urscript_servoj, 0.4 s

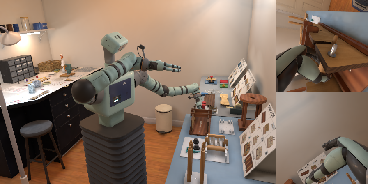R joints 101 61 -55 129 -151 77 -43, 421 15 583, 31 92 -22, 94 -34 -7, 81, tips 13 -10 103, 18 89 104, 3 90 105. L joints 6 50 43 48 113 -111 -99, 320 663 67, 47 17 -87, -34 94 0, 29, tips 12 -18 104, 20 -59 106, 5 -60 105. Torso joints 337. Base. Camera 948 -880 818, -61 73 -33, 78 62 -6
servoj([1.7573, 1.0721, -0.9542, 2.2579, -2.6405, 1.3452, -0.7428]) # right
rq_move(0) # right
set_thumb([0.013, -0.010, 0.103]) # right
set_index([0.018, 0.089, 0.104]) # right
set_middle([0.003, 0.090, 0.105]) # right
servoj([0.1081, 0.8761, 0.7555, 0.8305, 1.9787, -1.9436, -1.7364]) # left
rq_move(163) # left
set_thumb([0.012, -0.018, 0.104]) # left
set_index([0.020, -0.059, 0.106]) # left
set_middle([0.005, -0.060, 0.105]) # left
set_torso([0.337])
set_base([0.000, 0.000, 0.0000])

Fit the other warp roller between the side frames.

servoj([0.1027, 0.8740, 0.7558, 0.8437, 1.9826, -1.9450, -1.7272]) # left
rq_move(133) # left
set_thumb([0.013, -0.014, 0.104]) # left
set_index([0.020, -0.065, 0.106]) # left
set_middle([0.005, -0.064, 0.105]) # left
set_base([0.000, 0.000, -0.0003])
